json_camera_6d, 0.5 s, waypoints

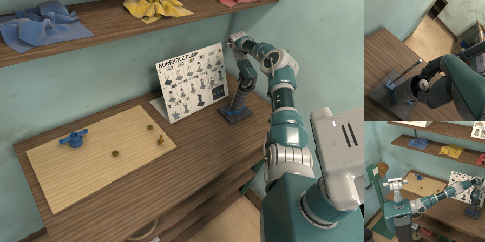R 306 -171 1184, -12 68 72, 68 59 -45, 25, tips 11 26 123, 24 64 124, 5 69 125, -9 40 59, -21 40 54. Base. Camera 886, 12 -68 -72
{"arm": {"position": [0.306, -0.171, 1.184], "rotation": [0.728, -0.432, 0.532, 0.675, 0.586, -0.447], "gripper": 0.025, "thumb": [0.011, 0.026, 0.123], "index": [0.024, 0.064, 0.124], "middle": [0.005, 0.069, 0.125], "ring": [-0.009, 0.040, 0.059], "little": [-0.021, 0.040, 0.054]}, "base": [0.000, 0.000, 0.000]}

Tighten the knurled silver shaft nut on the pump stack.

{"arm": {"position": [0.305, -0.171, 1.183], "rotation": [0.727, -0.434, 0.533, 0.677, 0.586, -0.446], "gripper": 0.025, "thumb": [0.015, 0.025, 0.124], "index": [0.024, 0.068, 0.126], "middle": [0.006, 0.068, 0.126], "ring": [-0.010, 0.040, 0.066], "little": [-0.021, 0.039, 0.060]}, "base": [0.000, 0.000, 0.000]}
